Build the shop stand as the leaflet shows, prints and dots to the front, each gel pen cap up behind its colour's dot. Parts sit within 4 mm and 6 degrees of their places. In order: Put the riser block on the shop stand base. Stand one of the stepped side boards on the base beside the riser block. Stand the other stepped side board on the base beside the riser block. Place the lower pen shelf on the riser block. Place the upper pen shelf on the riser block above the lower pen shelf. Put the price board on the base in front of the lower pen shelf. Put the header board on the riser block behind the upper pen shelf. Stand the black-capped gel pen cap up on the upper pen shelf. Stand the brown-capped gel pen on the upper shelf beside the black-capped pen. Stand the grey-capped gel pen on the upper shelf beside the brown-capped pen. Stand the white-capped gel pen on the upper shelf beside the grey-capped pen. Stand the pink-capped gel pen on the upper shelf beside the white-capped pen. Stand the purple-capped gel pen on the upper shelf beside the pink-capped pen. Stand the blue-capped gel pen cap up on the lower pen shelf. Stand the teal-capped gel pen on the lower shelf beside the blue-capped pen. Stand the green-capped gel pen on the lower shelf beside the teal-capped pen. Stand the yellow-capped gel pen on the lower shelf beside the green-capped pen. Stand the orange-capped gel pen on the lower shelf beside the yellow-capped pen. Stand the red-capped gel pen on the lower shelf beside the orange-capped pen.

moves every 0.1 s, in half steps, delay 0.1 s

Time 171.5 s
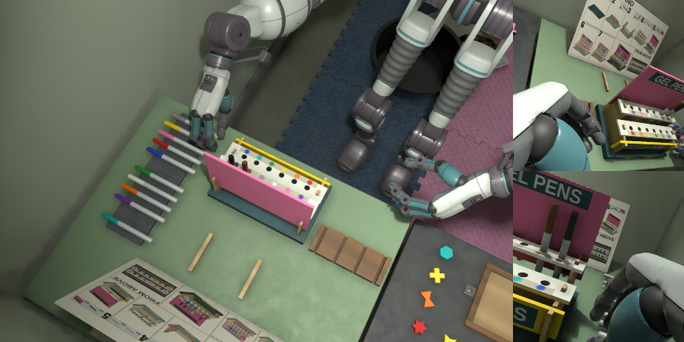C568 R471772388502591459447467422023t521536653i530579655m505579655e562757508 L576746351436547561552468579040t521472653i530412655m506412654e708752409

R504512501
R506522500
R504526501
R495520503
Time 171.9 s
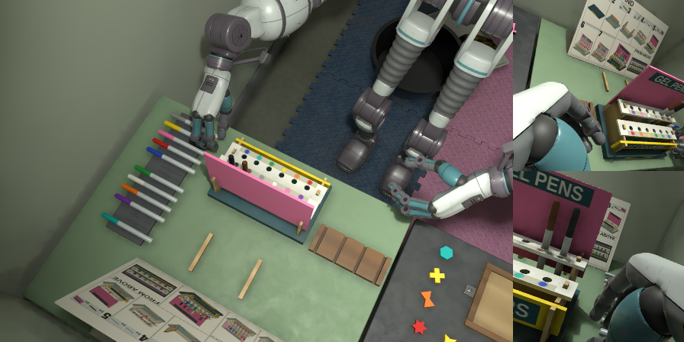C568 R472774389503591459447467422023t521536653i530579655m505579655e562757509 L576746351436547561552468579040t521472653i530412655m506412654e708752409

R482514511
R469506516
R464500520
R464500520e475494507
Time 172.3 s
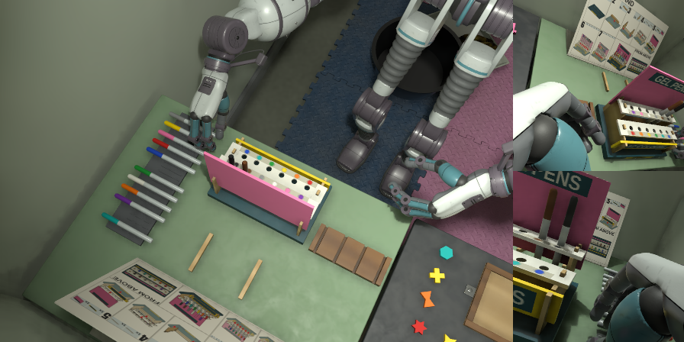C568 R469777390502591459447467422023t522536653i530579655m505579655e561756510 L576746351436547561552468579040t521472653i530412655m506412654e708752409

R468500519e481496505
R473498514
R482498509
R489492505
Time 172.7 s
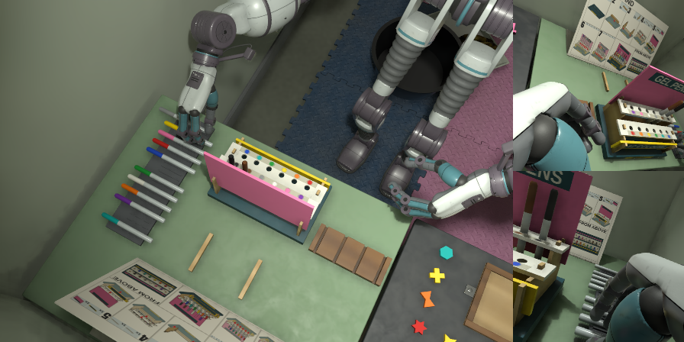C568 R462777394503591459447467422023t522536653i530579655m505579655e556755512 L576746351436547561552468579040t521472653i530412655m506412654e708752409

R491482506
R486472510504500501500
R474476517511500503500
R459488525520498505500
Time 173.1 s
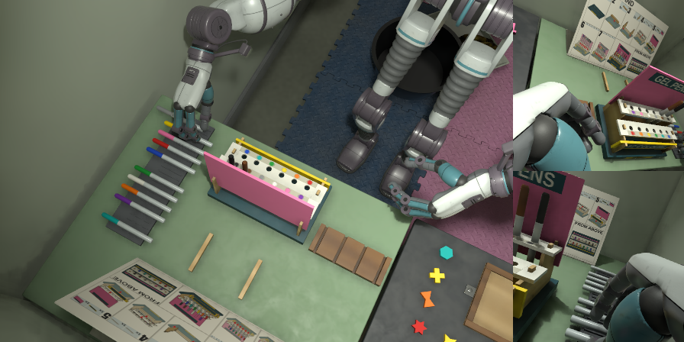C568 R460774396502592460447467422023t522536653i530579655m505579655e553754513 L576746351436547561552468579040t521472653i530412655m506412654e708752409

R447500535529498507500
R440506541533498508500e427478507
R437508544537498507500e427476505
R439508541535498507500
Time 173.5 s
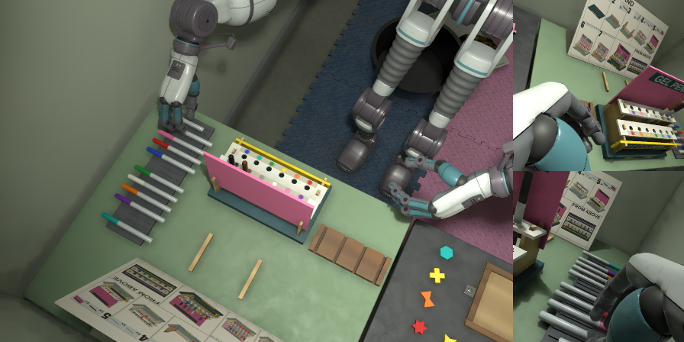C568 R452773402499596474449477417023t522536653i530579655m505579655e541751515 L576746351436547561552468579040t521472653i530412655m506412654e708752409

R445508535531498508500
R458514530526498505500
R470518520518498504500
R482524511511500503500
